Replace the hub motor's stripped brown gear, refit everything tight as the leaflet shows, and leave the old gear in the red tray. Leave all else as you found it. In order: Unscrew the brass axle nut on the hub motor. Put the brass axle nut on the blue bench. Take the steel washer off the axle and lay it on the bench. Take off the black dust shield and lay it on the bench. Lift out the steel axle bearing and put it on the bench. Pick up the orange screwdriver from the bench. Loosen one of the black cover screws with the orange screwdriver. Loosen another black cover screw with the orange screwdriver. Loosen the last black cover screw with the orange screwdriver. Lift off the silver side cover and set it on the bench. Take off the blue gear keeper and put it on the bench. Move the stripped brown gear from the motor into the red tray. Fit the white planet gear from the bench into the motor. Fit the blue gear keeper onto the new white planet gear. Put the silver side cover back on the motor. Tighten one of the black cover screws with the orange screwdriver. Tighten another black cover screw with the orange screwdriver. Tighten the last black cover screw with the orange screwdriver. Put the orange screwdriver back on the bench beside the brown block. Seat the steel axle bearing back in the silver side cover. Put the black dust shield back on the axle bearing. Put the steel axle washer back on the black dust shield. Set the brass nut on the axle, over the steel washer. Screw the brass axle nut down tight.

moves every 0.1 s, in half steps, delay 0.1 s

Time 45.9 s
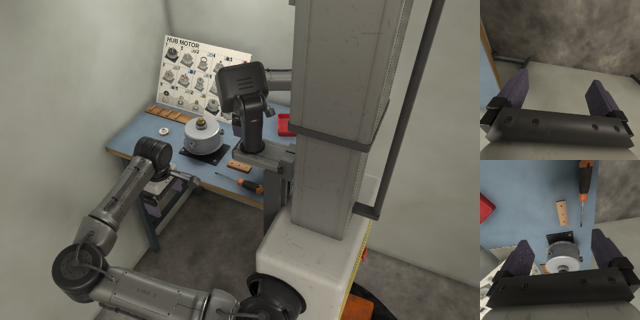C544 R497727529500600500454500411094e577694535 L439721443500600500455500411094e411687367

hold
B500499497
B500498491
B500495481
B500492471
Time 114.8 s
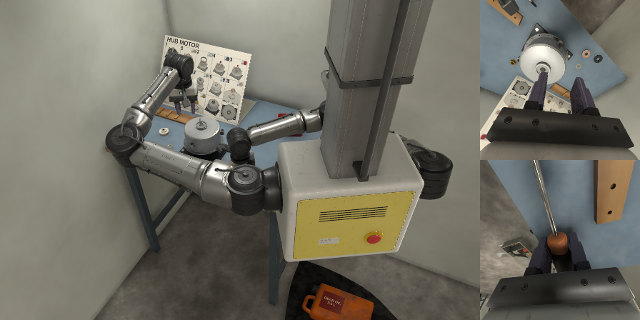C544 R493770510505600497561500580031e570712521 L444721546500600500400500496040e413694473

R512444514500576500500e519472515
R518440522499594499500e532468518
R524440527493602499500e533474520 L515496498500498500512
R527442527484602496500 L541488494
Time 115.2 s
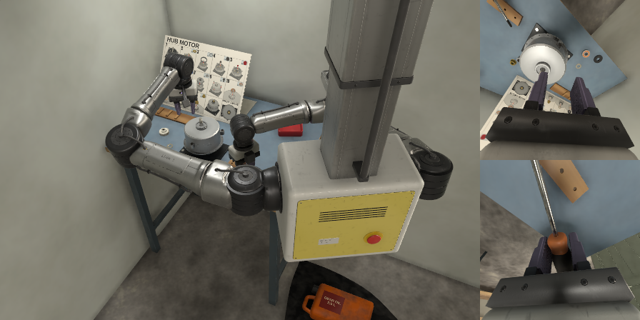C544 R497757514501600491597501524031e576706525 L446720545500600500400500495040e413694473

R527448527470598497500 L567480488500498500500
R525450526456596501500 L589472486
R522454526447592511500e576530520 L598470484499498499500
R518456527447588522500 L604470484499498499500e526476540
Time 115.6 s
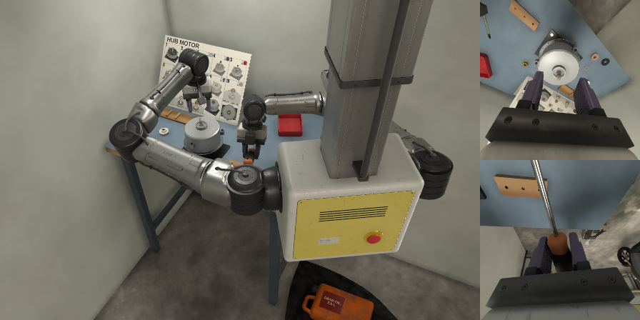C544 R502747520482592464590501456031e589709529 L465714542500600500400500494052e416692479

R517456529448586534500 L604470484e530462541
R517456529451582542500 L603470482500498500500e535458542
R514456532456580552500 L603472482e540464548
R513458536462578560500 L603474482499498499500e545458546
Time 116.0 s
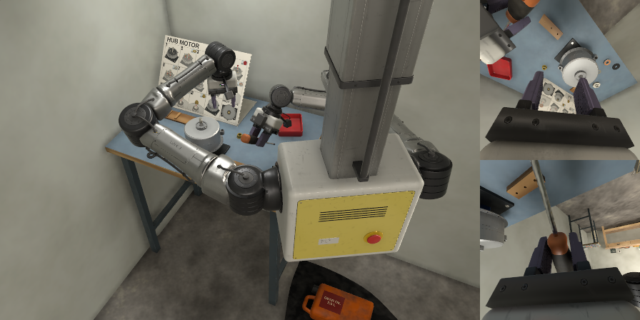C544 R505739525439569461555501416031e612721530 L484709539499600500400499493052e423685488

R515456538468572568500 L604474484499498499500e552452547
R516458536475564575500 L603476482500498500500
R513462528484544574500 L591484483500498500500
R509470517489520566500 L573494485
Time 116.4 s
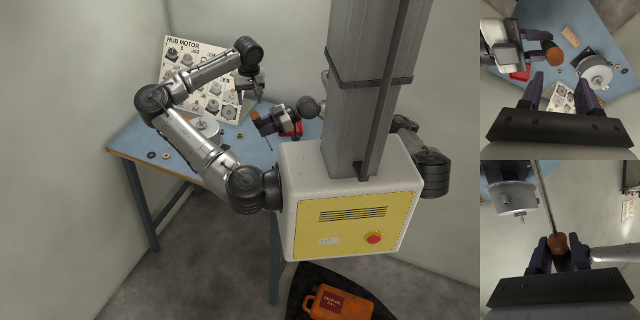C544 R508730533403521488513500401031e630741520 L505704535500600500400500491052e435677498

R505482510495506547500 L545500492500498500500
R499494504498502523500 L518502498
hold
R499498501501500501500
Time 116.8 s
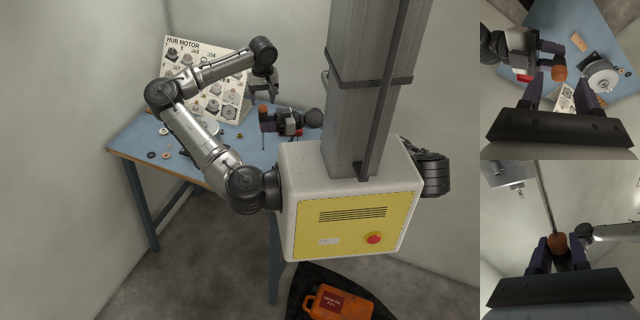C544 R509728534400500490510499400031e629752514 L511705534499600500400499490052e438676501

R500500500
L500500500
L500512500
L500534500
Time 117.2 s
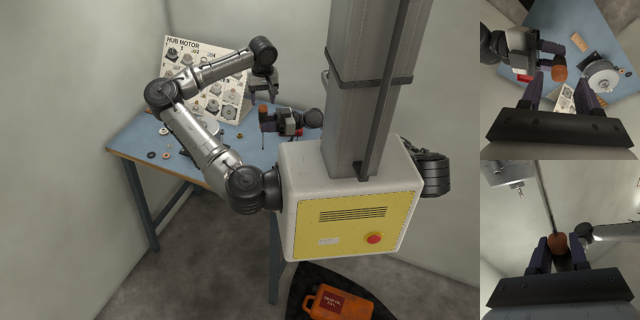C544 R509728534400500490510500400031e629752513 L511706534499600500400500490052e438676501

L500552500
L500556500
L500550500
L500542500
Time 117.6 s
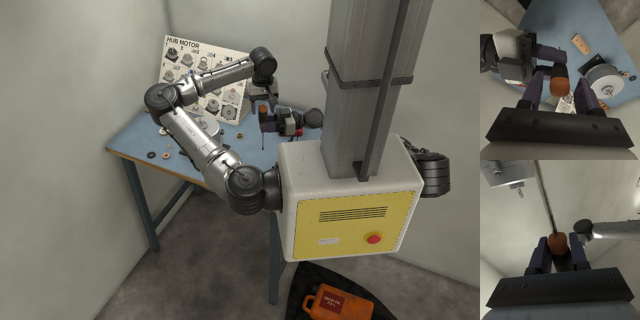C544 R509728534400500490510500400031e629752513 L511716534499600500400500490052e437682502

L500530500
L501518501
L500510500
hold
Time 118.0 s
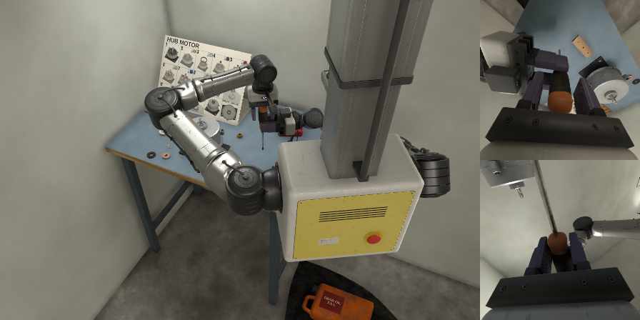C544 R509728534400500490510500400031e629752513 L511721534500600500400500490052e437685502

hold
L500500500499500499495
hold
hold
L500498500500500500495
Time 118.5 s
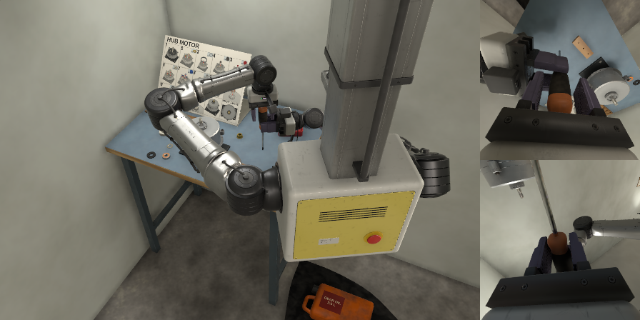C544 R509728534400500490510500400031e629752513 L511721534500600500400500490047e437685502

hold
L500500500500500500495
hold
L500500500500500500495
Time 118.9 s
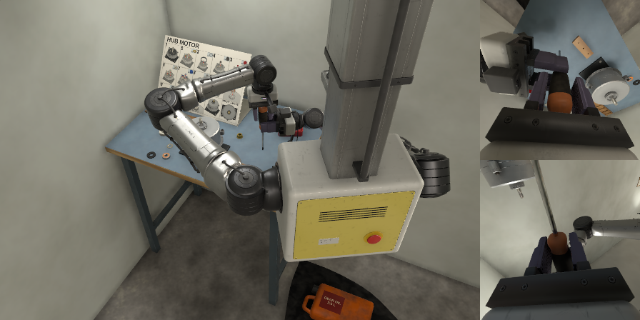C544 R509728534400500490510500400031e629752513 L511721534500600500400500490038e437685502

hold
L500500500500500500495
hold
L500500500500500500495
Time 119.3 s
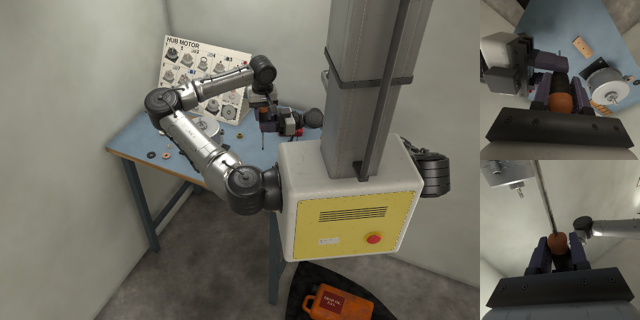C544 R509728534400500490510500400031e629752513 L511721534500600500400500490029e437685502

hold
hold
hold
hold
R500500500500500500525
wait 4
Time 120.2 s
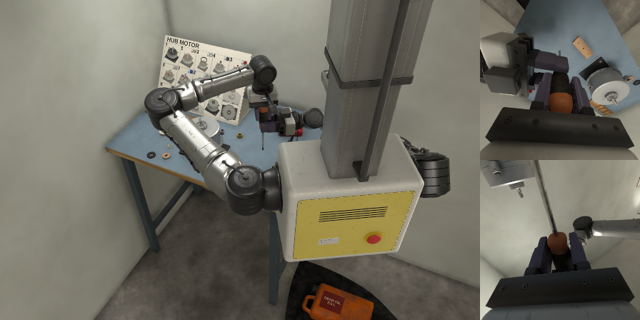C544 R509728534400500490510500400037e629752513 L511721534500600500400500490029e437685502

hold
hold
hold
R514500502
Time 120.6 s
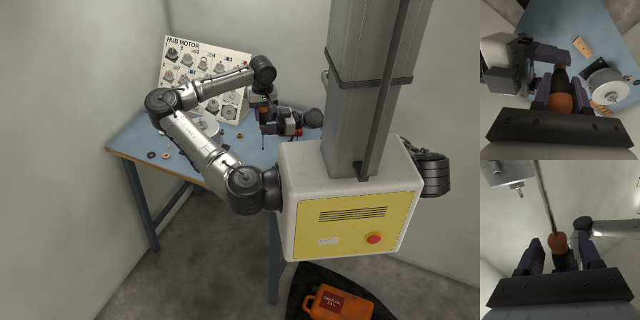C544 R509728534400500490510500400056e629752513 L511721534500600500400500490029e437685502

R537500504
R557500506
R565500505
R564500507e553502481
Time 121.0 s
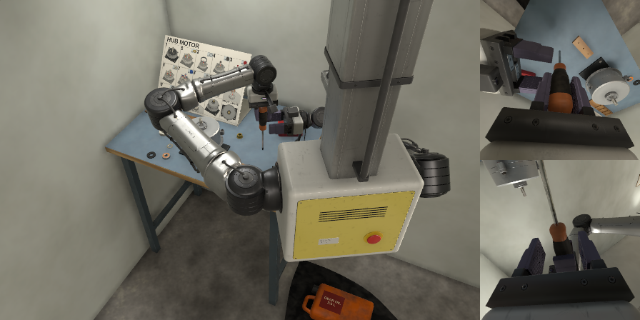C544 R519728535400500490510500400056e637753510 L511721534500600500400500490029e437685502

R561500507e551500479
R547500505e539500484
R523498502
R504500501
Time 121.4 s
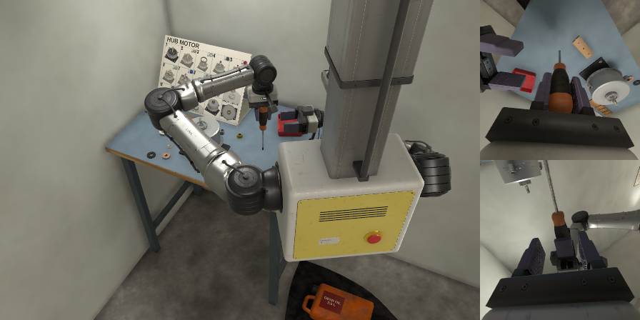C544 R529728536400500490510500400056e645753507 L511721534500600500400500490029e437685502

hold
hold
hold
L494498500500524500500
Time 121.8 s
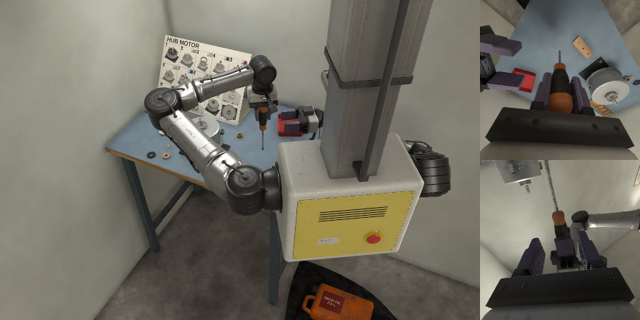C544 R529728536400500490510500400056e645753507 L511721534500600500400500490029e437685502

L485494502501552501500e491498492
L468490506500576500500e481498483
L451484507500590500500
L438480506500600500500
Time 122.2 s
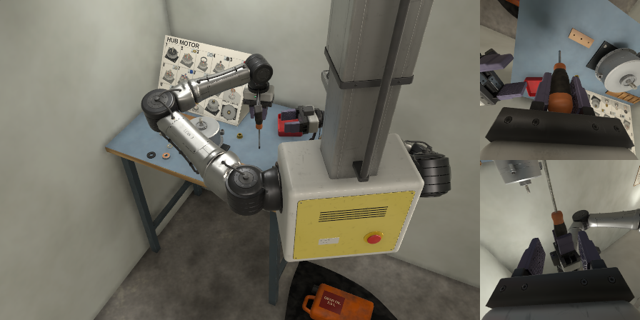C544 R528728536400500490510500400056e645753507 L503718535500600500412500547029e433685498

L431478508500604500500
L424476509500604500500
L418476510500604500500e463504458
L416476510501604501500e464502456
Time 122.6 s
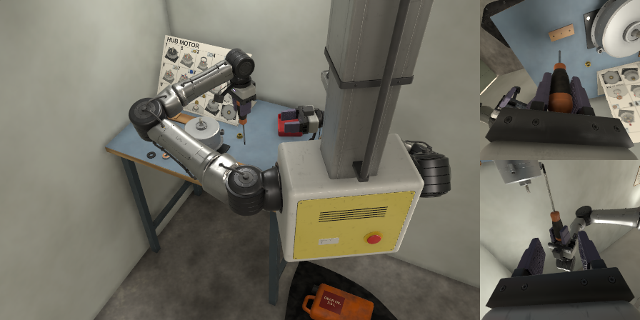C544 R529728536400500490510500400056e645753507 L489714537500600500460500591029e425687490

L416476510501604501500e467500456
L418478510500604500500
L418480510500604500500
L417482511501606501500
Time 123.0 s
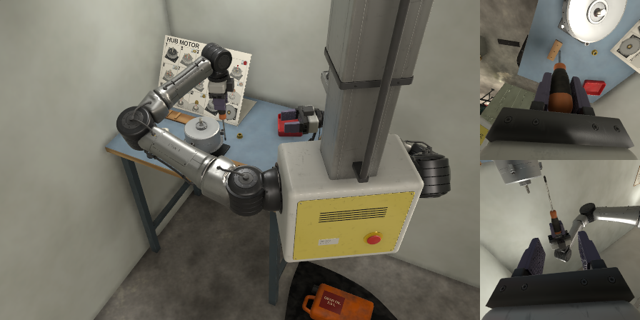C544 R528728536400500490510500400056e645753507 L472709539501600500533500594029e418688482

L417484511501606501500e480500468
L421486509501606501500e480482463
L425490508500604500500
L432498506500604500500
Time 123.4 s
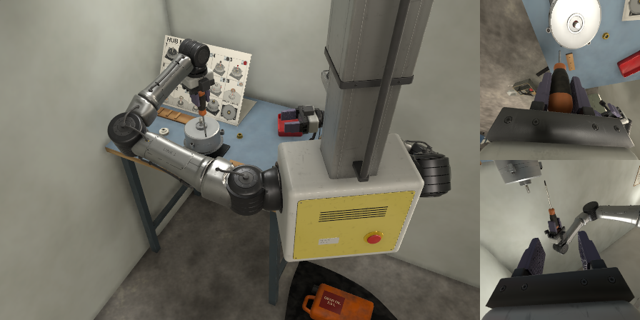C544 R528728536400500490510500400056e645753507 L455707541500600500589500545029e414687475

L442504507500600500500
L461512505501588501500
L476518503501570501500
L490524502501542501500e495502490
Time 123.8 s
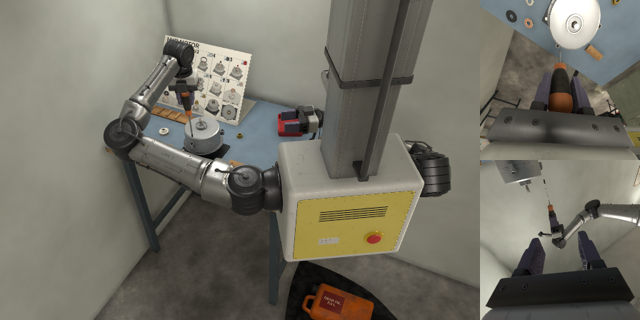C544 R528728536400500490510500400056e645753507 L446709542500600500599500484029e413690472

L497524500500516500500e497504494
L500518500e497506494
L500514500
hold
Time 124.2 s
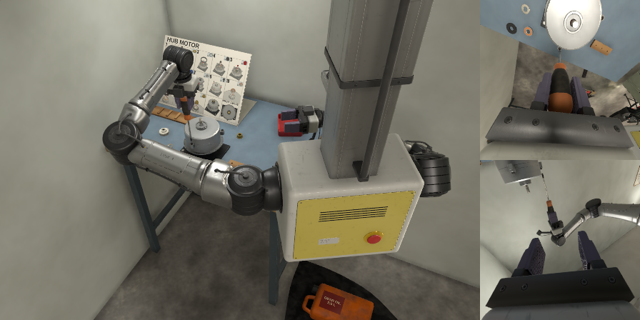C544 R528728536400500490510500400056e645753507 L446713542500600500597500477029e412690471

hold
hold
L500504500500500500504
L500510500
L499514499
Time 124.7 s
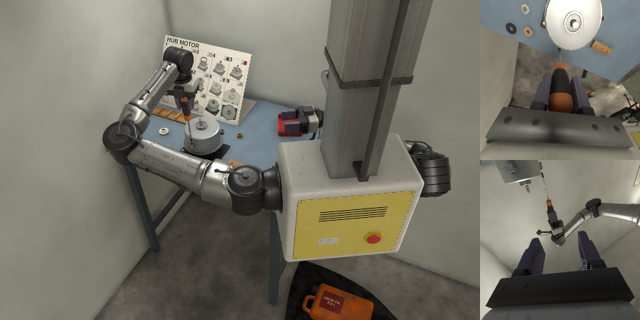C544 R528728536400500490510500400056e645753507 L446714542500600500597500477029e412691471

L499514499
L500510500
L501508501500492500500
L499508501500452500500
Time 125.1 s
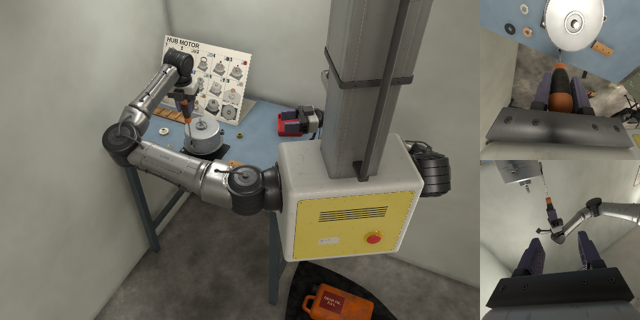C544 R528728536400500490510500400056e645753507 L445716542500600500597500478029e412691471

R501500499 L497508500500408500500
L497508500500384500500e498498496
L499506499500378500500e498496496
L499508499500376500500
